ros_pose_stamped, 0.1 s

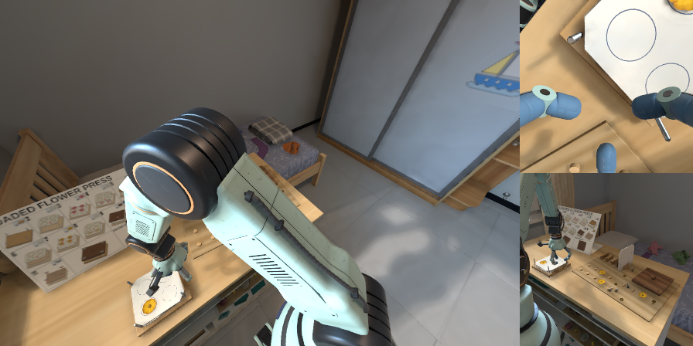R 370 252 80, 0 0 -100, 96 28 0, 47, tips 0 -31 132, 27 16 133, -28 16 132. Base. Camera 36 161 751, 57 -43 -70, -60 -80 0
pose: {position: {x: 0.3704, y: 0.2517, z: 0.0798}, orientation: {x: -0.601, y: -0.799, z: 0.000, w: 0.003}}
gripper: {position: 0.0474}
thumb: {thumb_x: 0.0000, thumb_y: -0.0315, thumb_z: 0.1325}
index: {index_x: 0.0274, index_y: 0.0156, index_z: 0.1325}
middle: {middle_x: -0.0278, middle_y: 0.0161, middle_z: 0.1321}
base: {forward: 0.0000, left: 0.0000, turn_left: 0.000}

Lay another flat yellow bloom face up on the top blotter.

pose: {position: {x: 0.3832, y: 0.1905, z: 0.0758}, orientation: {x: -0.601, y: -0.799, z: 0.003, w: 0.001}}
gripper: {position: 0.0476}
thumb: {thumb_x: 0.0000, thumb_y: -0.0320, thumb_z: 0.1324}
index: {index_x: 0.0269, index_y: 0.0161, index_z: 0.1328}
middle: {middle_x: -0.0270, middle_y: 0.0158, middle_z: 0.1321}
base: {forward: -0.0002, left: 0.0002, turn_left: 0.000}
